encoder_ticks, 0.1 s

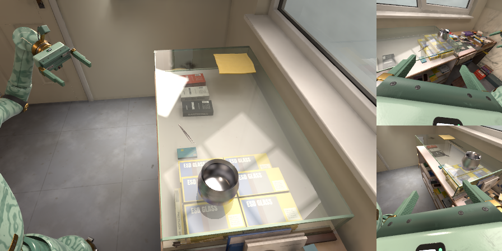R joints 41 60 -11 143 -111 68 -35, 420 -141 1078, 44 80 -41, 90 -35 28, 110. L joints -10 54 78 122 -96 103 -57, 350 443 1150, 76 -55 -34, -60 -80 -6, 110. Torso joints 253. Camera 653 -276 1606, 9 68 -73, 99 -12 1
2509,2728,1926,3670,789,2822,1655,110,1938,2659,2933,3435,959,3224,1401,110,253

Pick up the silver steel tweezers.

2508,2727,1926,3669,789,2822,1654,110,1938,2657,2930,3438,959,3221,1402,106,253
